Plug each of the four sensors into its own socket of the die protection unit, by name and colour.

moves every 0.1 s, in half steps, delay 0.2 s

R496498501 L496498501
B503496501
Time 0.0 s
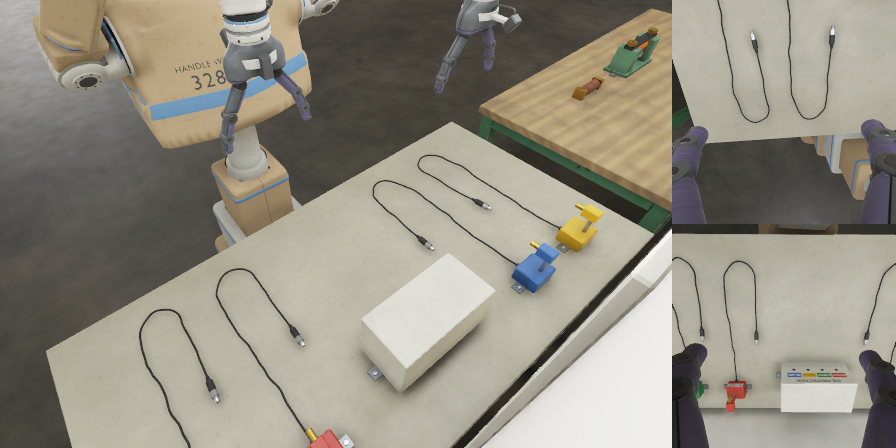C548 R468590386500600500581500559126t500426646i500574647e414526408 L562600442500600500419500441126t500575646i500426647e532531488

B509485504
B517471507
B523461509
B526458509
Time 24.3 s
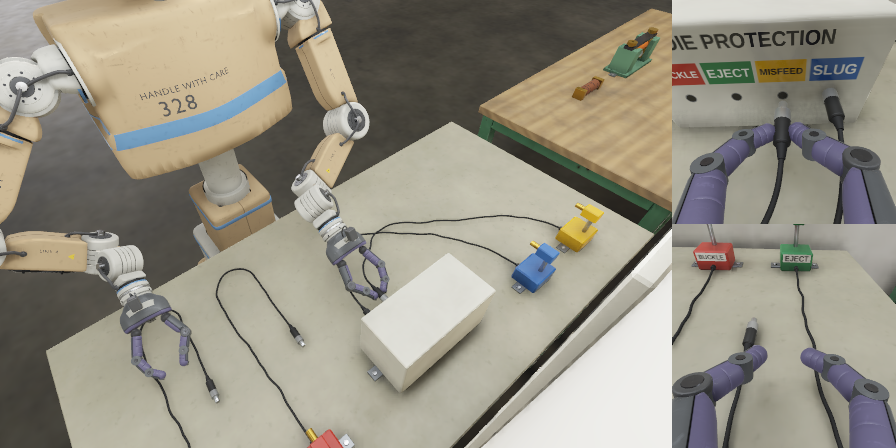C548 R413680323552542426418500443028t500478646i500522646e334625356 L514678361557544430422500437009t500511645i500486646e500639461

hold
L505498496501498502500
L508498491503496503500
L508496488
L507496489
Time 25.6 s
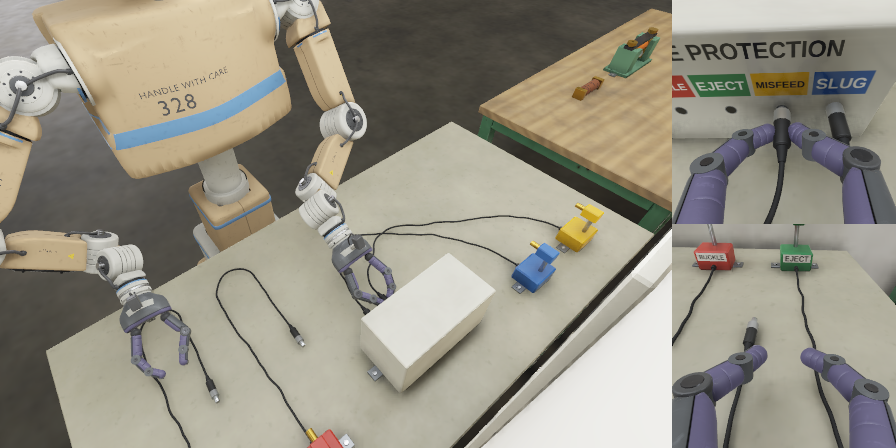C548 R413679323552542425418500443028t500478646i500522646e334625356 L518678356557546432423500436008t500511645i500486645e499637457

Lt500467477i500547464
hold
Lt500468478
L509496495
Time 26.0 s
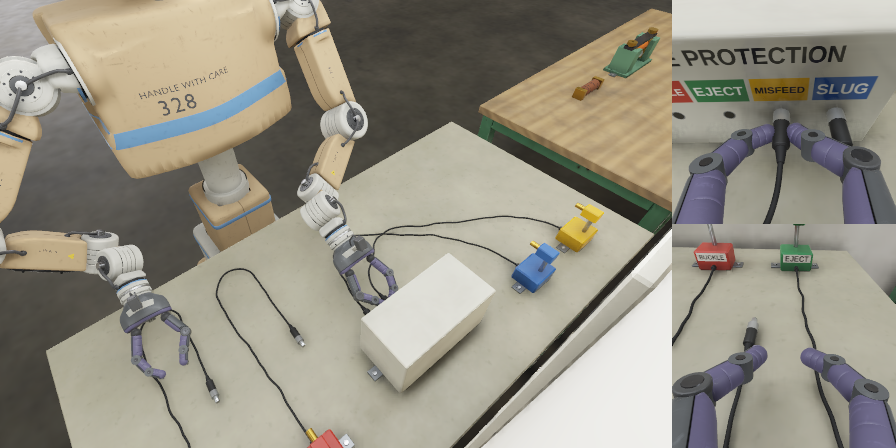C548 R413679323552542426418500443028t500478646i500522646e334625356 L518678355557546432423500436007t500509644i500486645e499637457

L506496501
L503496503
L501496507
hold
hold
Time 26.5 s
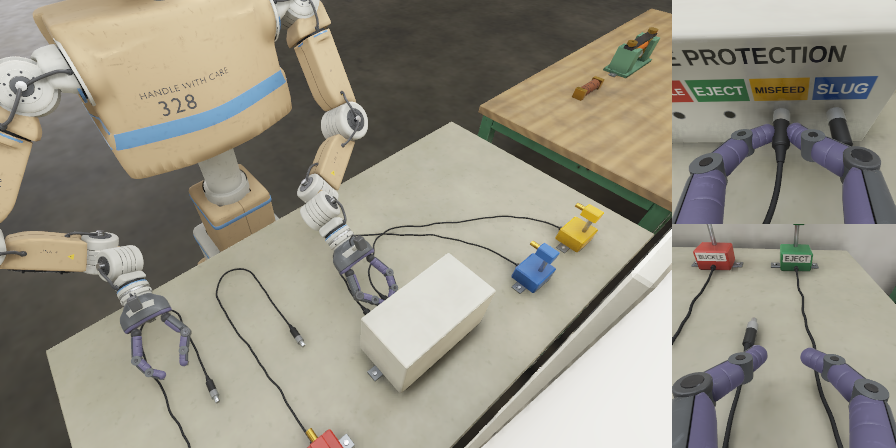C548 R413680322552542426418500443028t500478646i500522646e334625356 L518678355557545432423500436007t500510644i500486645e499637457

Lt500474485i500539476
Lt500491496i500515494
Lt500501500i500499500
Lt500503500i500497500
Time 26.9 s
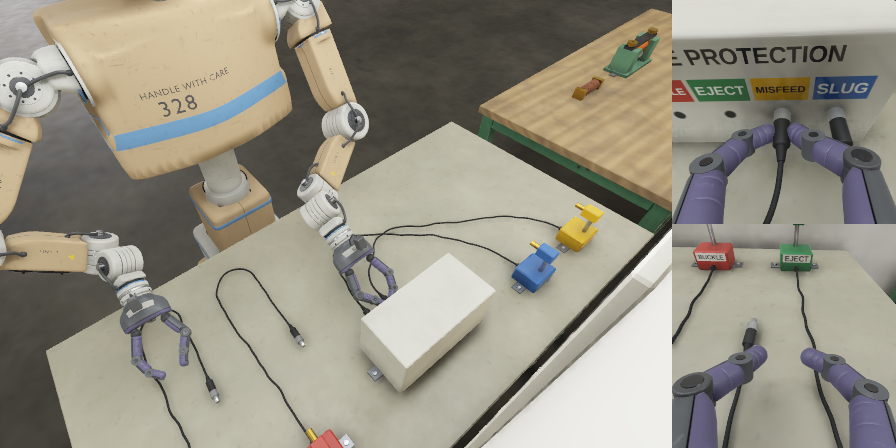C548 R413680323552542426418500443028t500478646i500522646e334625356 L518678355557545431423500436008t500510645i500486645e499637457

Lt500504500i500495500
Lt500508500i500493500
Lt500509500
Lt500506501i500497501
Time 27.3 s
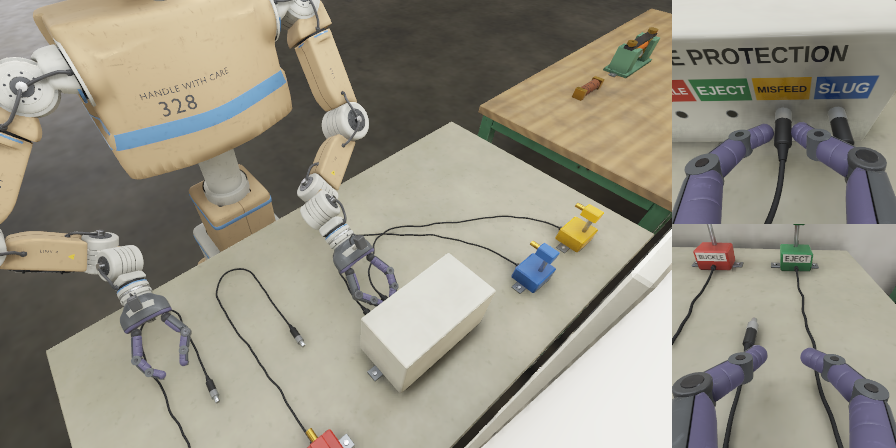C548 R413680323552542426418500443028t500478646i500522646e334625356 L518678356557545432423500436019t500516645i500481646e499637458

L498496504
L495490507
L493482511
L491466520
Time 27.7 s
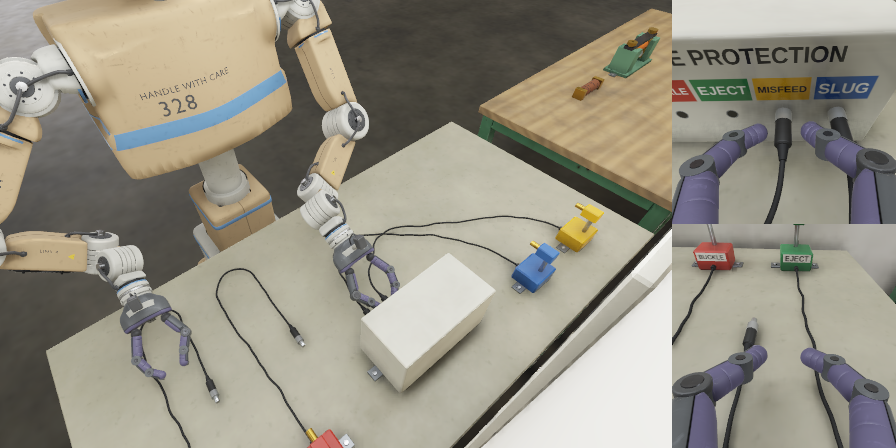C548 R413680323552542426418500443028t500478646i500522646e334625356 L518677356557545431423500436028t500523646i500478647e500637458

L490452532
L501446551499500498500e542490522
L515448568e555486532
L530458579499502498500e561486548
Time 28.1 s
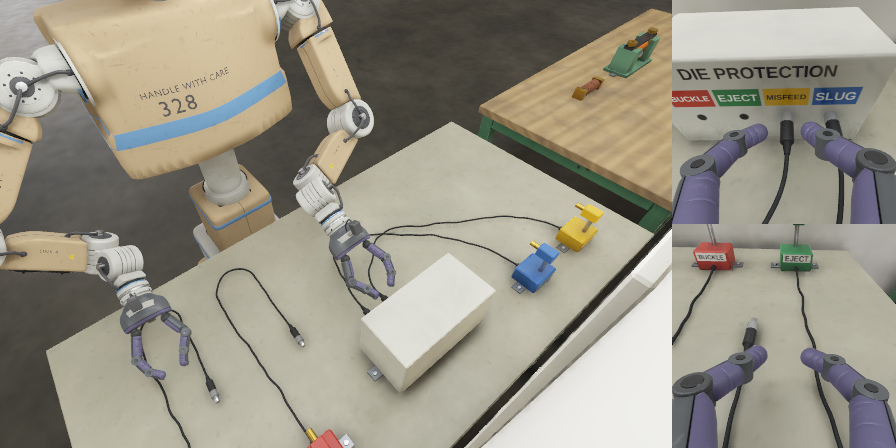C548 R413680323552542426418500443028t500478646i500522646e334625356 L516670361557545431423500436028t500523646i500478647e502637460

L540468586499502498500e560486562
L546474587497502497500e556484570
L546476584e550480573
L539480572497500497500e540480563
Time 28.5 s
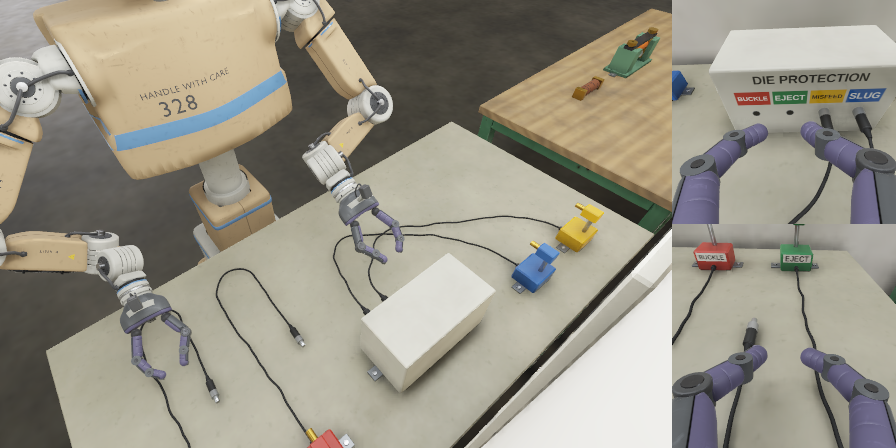C548 R413679323552542426418500443028t500478646i500522646e334625356 L524661380556544430422500438028t500523646i500478647e518633474

L530484558
L520488540499500498500
L512490524
hold
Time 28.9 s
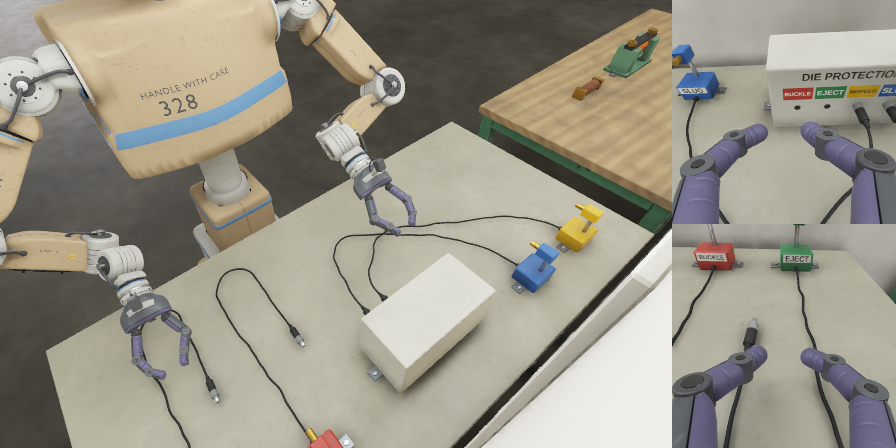C548 R413679323552542426418500443028t500478646i500522646e334625356 L531658392556543429421500438028t500522646i500478647e525629486

L501496504
hold
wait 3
L497498503
L496498501
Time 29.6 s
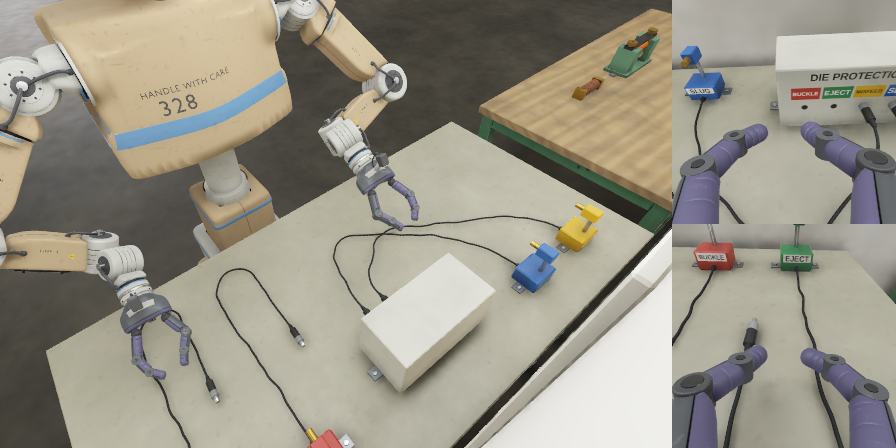C548 R413679323552542426418500443028t500478646i500522646e334625356 L532658394556542429421500438028t500522646i500478647e525629487

hold
hold
hold
B500503500
B500513500
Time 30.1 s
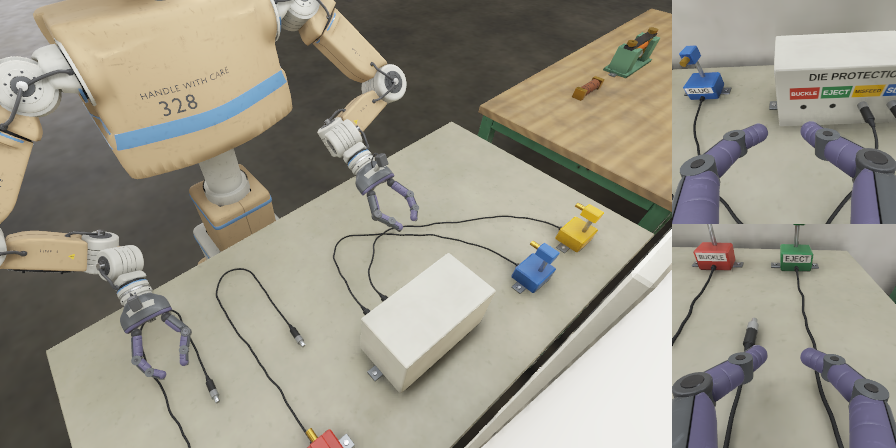C548 R413679323552542426418500443028t500478646i500522646e334625356 L531658393556542429421500438028t500522646i500478647e525629487

B500526500
B500539500
B501549500
L503498503 B501557500
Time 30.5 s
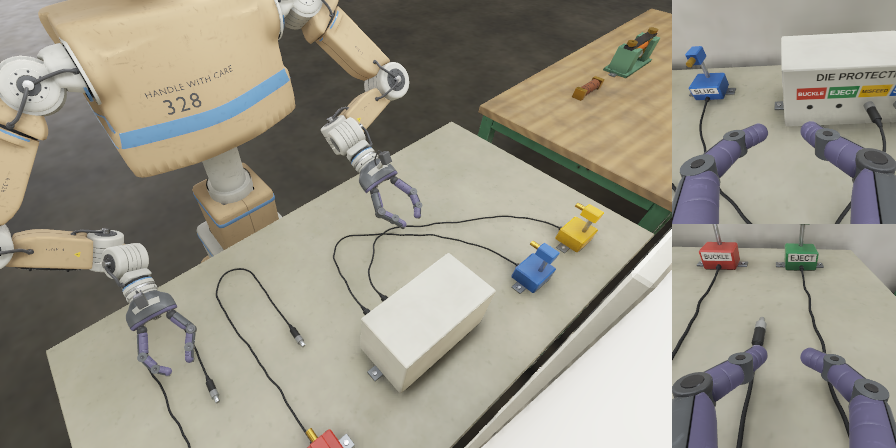C548 R419680327552542426418501443028t500478646i500522646e342625363 L537658398556542429421501438028t500523646i500478647e533629494

B501560501
B500562501
B500559500
B500553500
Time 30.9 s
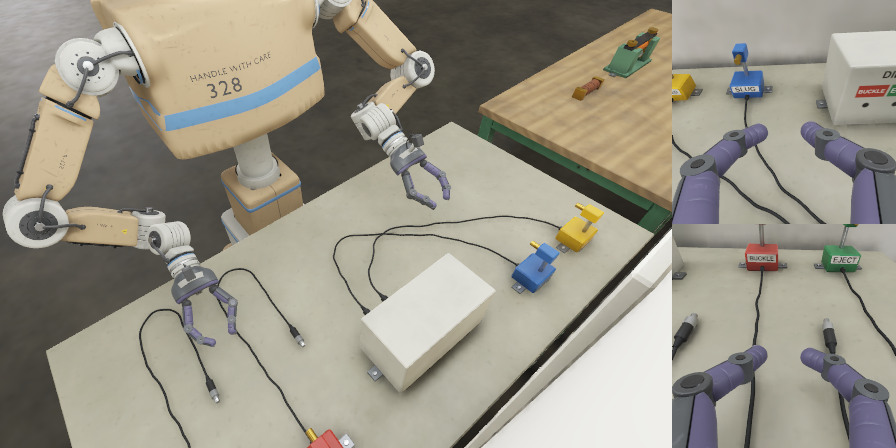C548 R439679343552542426418500443028t500478646i500522646e362625378 L558658414556542429421500438028t500522646i500478647e554629509

B500544500
B500532500
B500520500
hold
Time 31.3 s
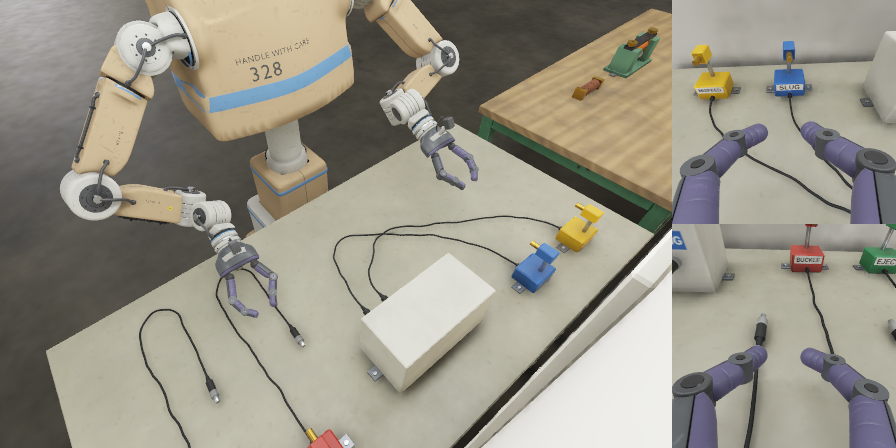C548 R456679356552542425418500443028t500478646i500522646e377625390 L575658427556542429421500438028t500522646i500478647e569629521

hold
hold
hold
hold
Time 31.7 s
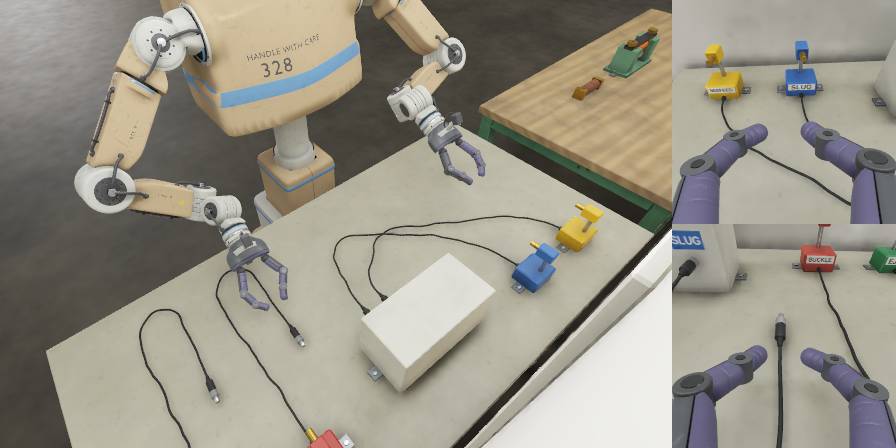C548 R458680358552542426418500443028t500478646i500522646e379625391 L576658428556542429421500438028t500522646i500478647e570629522

hold
hold
hold
R503500497
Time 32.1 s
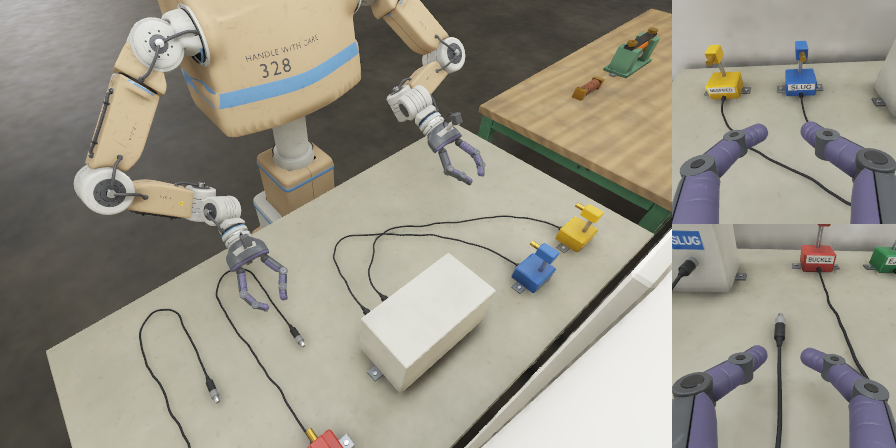C548 R458679358552542426418500443028t500478646i500522646e379625391 L577658429556542429421500438028t500522646i500478647e570629522

R509504490
R519508479
R527514470
R535520461
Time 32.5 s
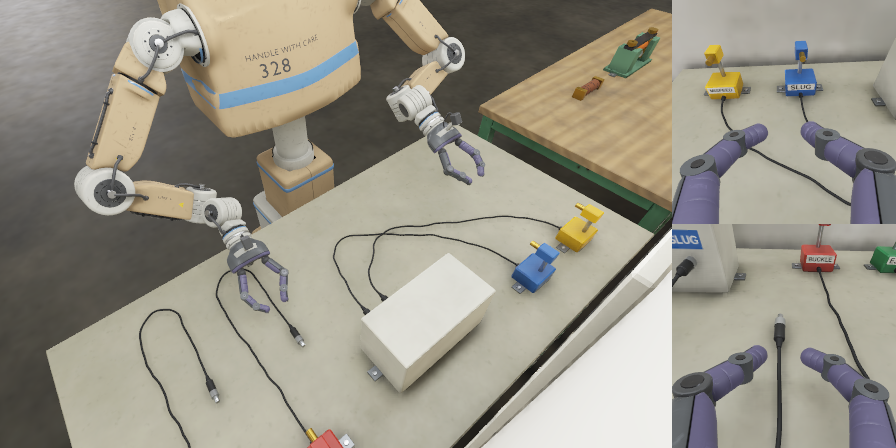C548 R459680357552542426418500443028t500478646i500522646e380625391 L577658429556542429421500438028t500523646i500478647e570629522

R538522458
R530524467501498502500
R517524480
R508520491e517504496
